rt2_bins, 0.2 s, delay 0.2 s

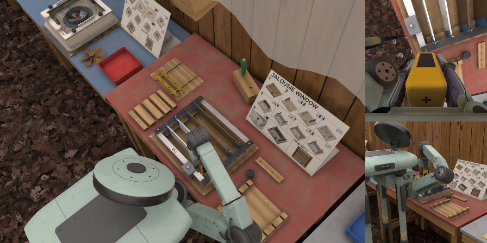R 411 17 213, 1 0 -100, 95 -32 0, 41. Base. Camera 97 -486 1520, 25 47 -85, 77 -63 -12

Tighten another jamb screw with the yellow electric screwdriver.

0 128 128 127 128 128 128 188 128 128 128
